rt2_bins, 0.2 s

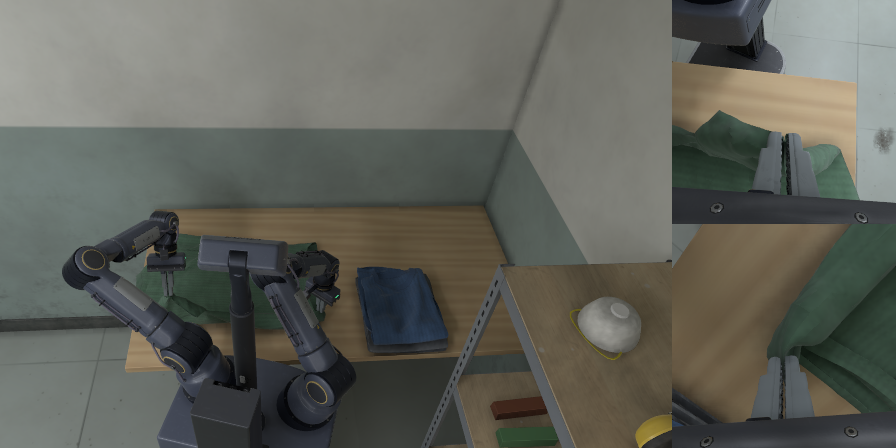R 426 -105 85, 0 0 -100, 42 91 0, 2. L 285 363 191, -50 -16 -85, -32 95 1, 4. Base. Camera -716 -264 1603, 71 9 -70, 20 -98 8

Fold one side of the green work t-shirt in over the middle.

0 134 130 128 126 127 108 255 146 134 126 127 127 128 241 128 128 128
